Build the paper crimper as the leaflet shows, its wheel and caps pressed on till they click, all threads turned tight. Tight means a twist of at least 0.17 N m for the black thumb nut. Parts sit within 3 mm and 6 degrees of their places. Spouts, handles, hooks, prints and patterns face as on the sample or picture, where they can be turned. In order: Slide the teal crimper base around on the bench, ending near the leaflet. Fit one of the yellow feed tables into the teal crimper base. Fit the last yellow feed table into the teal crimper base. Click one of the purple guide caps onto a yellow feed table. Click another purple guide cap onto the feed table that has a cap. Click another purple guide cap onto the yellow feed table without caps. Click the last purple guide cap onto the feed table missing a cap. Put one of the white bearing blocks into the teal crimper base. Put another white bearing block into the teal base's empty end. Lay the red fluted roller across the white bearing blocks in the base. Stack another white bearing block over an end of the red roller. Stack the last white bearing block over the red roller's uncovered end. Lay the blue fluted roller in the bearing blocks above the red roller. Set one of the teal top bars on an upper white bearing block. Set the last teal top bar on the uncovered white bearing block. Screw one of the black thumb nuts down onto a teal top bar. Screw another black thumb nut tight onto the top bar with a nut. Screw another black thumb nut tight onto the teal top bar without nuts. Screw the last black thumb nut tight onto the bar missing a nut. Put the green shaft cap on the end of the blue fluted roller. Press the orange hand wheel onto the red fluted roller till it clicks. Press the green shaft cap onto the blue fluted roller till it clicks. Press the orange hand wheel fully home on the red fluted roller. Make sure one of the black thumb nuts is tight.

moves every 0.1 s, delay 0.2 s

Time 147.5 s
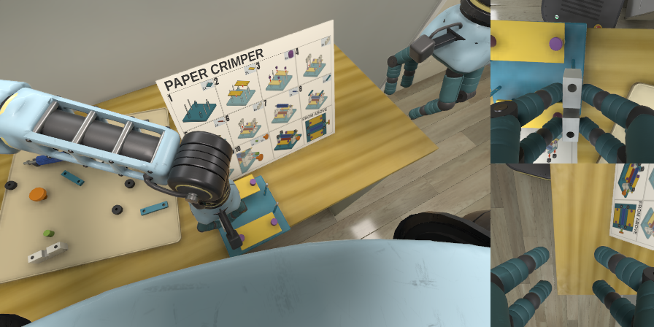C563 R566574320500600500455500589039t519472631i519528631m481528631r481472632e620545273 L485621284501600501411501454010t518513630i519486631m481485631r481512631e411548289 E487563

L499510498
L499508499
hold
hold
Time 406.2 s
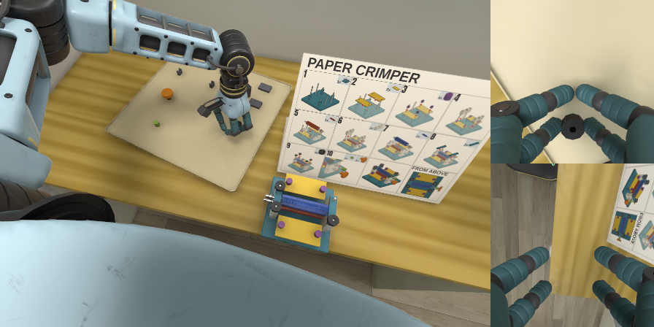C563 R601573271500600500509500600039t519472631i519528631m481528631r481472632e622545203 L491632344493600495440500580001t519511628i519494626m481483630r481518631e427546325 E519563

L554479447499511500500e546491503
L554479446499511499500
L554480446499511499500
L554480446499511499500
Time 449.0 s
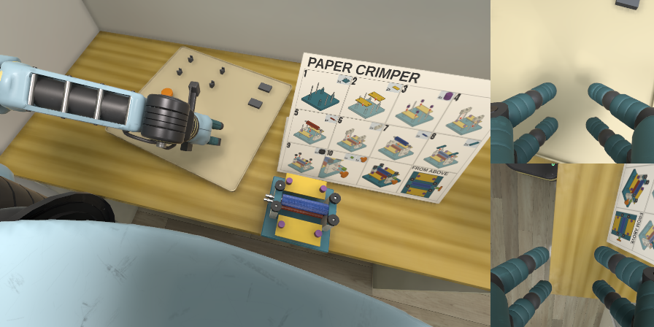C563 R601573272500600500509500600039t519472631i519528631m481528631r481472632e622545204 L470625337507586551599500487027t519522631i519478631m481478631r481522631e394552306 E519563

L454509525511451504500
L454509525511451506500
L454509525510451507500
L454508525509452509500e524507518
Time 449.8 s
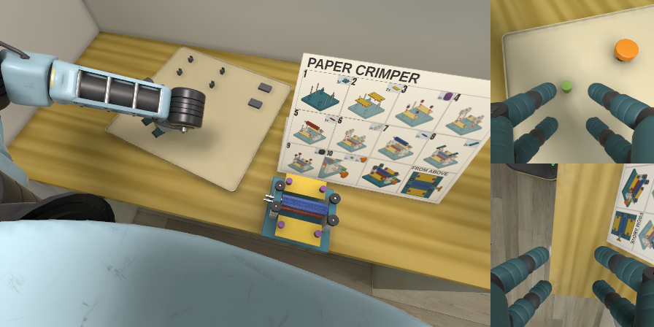C563 R601573272500600500509500600039t519472631i519528631m481528631r481472632e622545203 L439631353445571544562500578027t519522631i519478631m481478631r481522631e403557313 E519563

L485502509501483504500
L493500503
hold
hold
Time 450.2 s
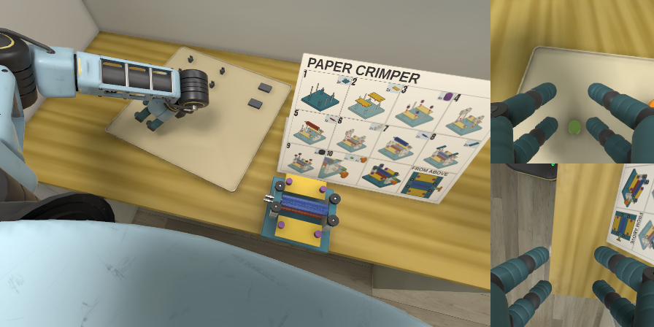C563 R601573272500600500509500600039t519472631i519528631m481528631r481472632e622545203 L429633358427565523530500595027t519522631i519478631m481478631r481522631e409560317 E519563

hold
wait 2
L500500499
L501500499
hold
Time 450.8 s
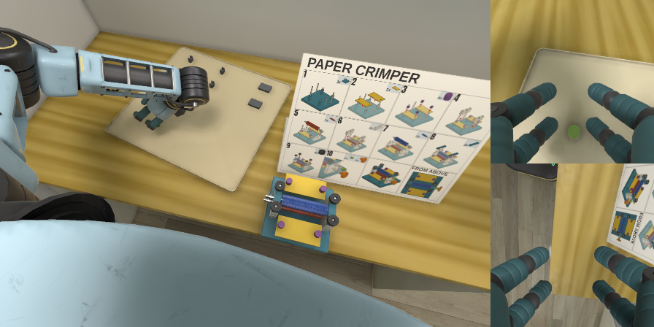C563 R601573272500600500509500600039t519472631i519528631m481528631r481472632e622545203 L429633358426564521528501596027t519522631i519478631m481478631r481522631e409560317 E519563

hold
hold
hold
L500506500
L500512501
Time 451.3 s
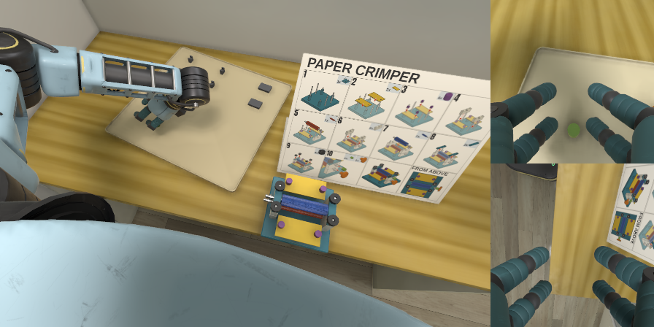C563 R601573272500600500509500600039t519472631i519528631m481528631r481472632e622545203 L429633358426564521528501596027t519522631i519478631m481478631r481522631e410560317 E519563

L500519501
L500522500
L500518500
L499513499t500496500i500505500m500504500r500495500
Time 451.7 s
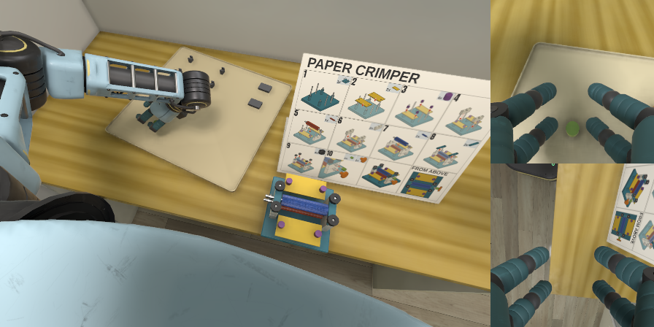C563 R601573272500600500509500600039t519472631i519528631m481528631r481472632e622545203 L429637359426564521528501596027t519522631i519478631m481478631r481522631e411561318 E519563

L499507499
Lt500496500i500506500m500504500
Lt500496500i500506500m500504500r500495500
Lt500496500i500505500m500504500r500496500
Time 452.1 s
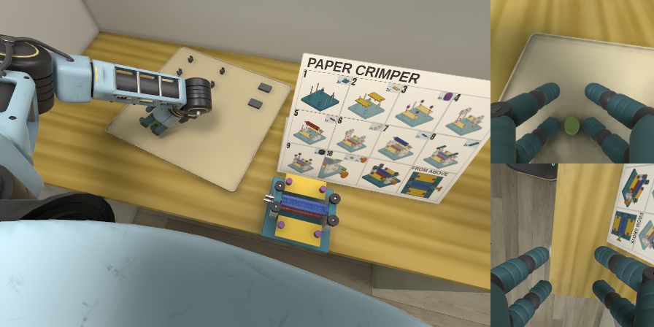C563 R601573272500600500509500600039t519472631i519528631m481528631r481472632e622545203 L429641359426564521528501596020t519518631i519482631m481481631r481518631e413563318 E519563

Lt500496500i500506500m500504500r500496500
L500500499t500496500i500506500m500504500r500495500
Lt500496500i500506500m500499500r500500501
Lt500496500i500506500m500499500r500501500
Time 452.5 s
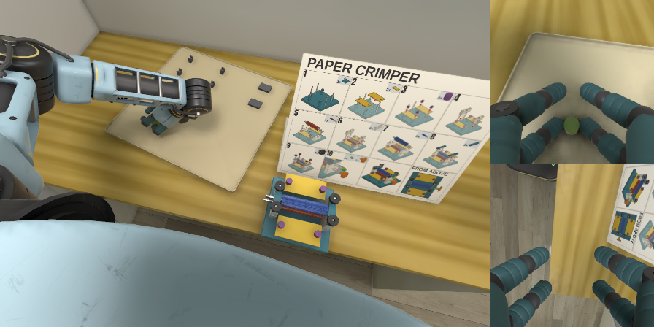C563 R601573272500600500509500600039t519472631i519528631m481528631r481472632e622545203 L429641359426564521528501596009t519514631i519488631m481485631r481514631e413564318 E519563

Lt500496500i500505500
Lt500496500r500500499
Lt500496500
Lt500499500i500503499m500502500r500498500
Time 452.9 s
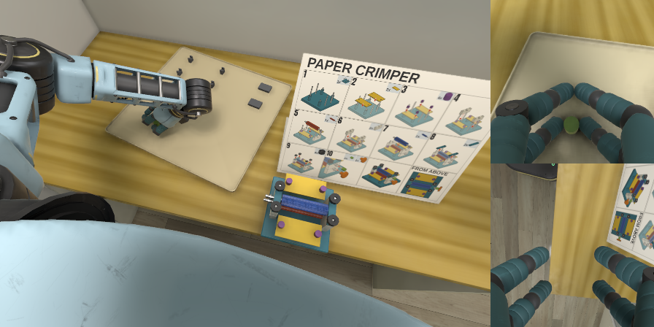C563 R601573272500600500509500600039t519472631i519528631m481528631r481472632e622545203 L429641359426564521528501596000t519509631i519494631m481484631r481515631e413564318 E519563

Lt500496498i500509496m500508498r500492498
L501492498500500499500t500496500i500502499m500505500r500495500
L503479496500500497500t500497499i500504498m500502499r500498499
L513470487498500491500t500496498i500506497m500504498r500496498
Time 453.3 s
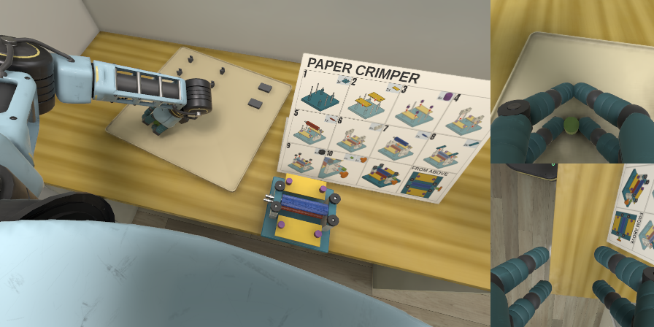C563 R601573272500600500509500600039t519472631i519528631m481528631r481472632e622545203 L429641359426564521528501596000t519508631i519495631m481486631r481513631e413564318 E519563

L528468474495499481500i500507497
L541473462492499473500
L550478454490499467500
L554483451489499465500
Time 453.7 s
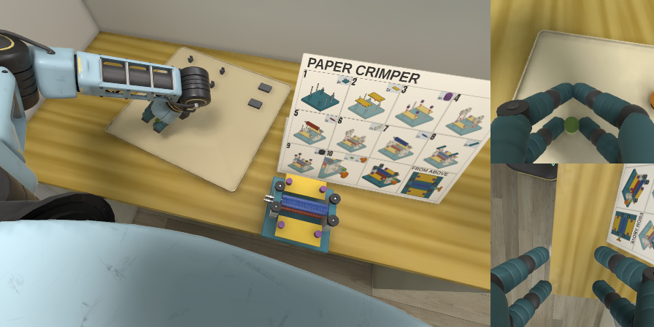C563 R601573271500600500509500600039t519472631i519528631m481528631r481472632e622545203 L435633354434573519528500596000t519507631i519494631m481486631r481513631e409560316 E519563

L556487449489499464500t500497499
L557489448489499464500t500498499e482493487
L557489448489498463500i500506498
L557489448489498463500
